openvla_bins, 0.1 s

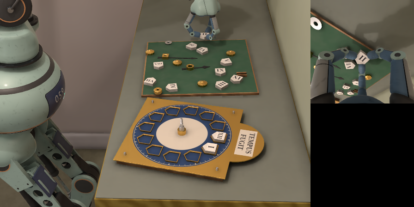R 166 -223 1602, 4 82 57, 100 -4 -1, 27, tips 0 -22 132, 20 10 132, -18 10 132. Base. Camera 781, -5 -82 -57

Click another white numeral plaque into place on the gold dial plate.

127 130 122 128 131 130 23 128 128 128 128 128 128 128 128 128 128 128 128
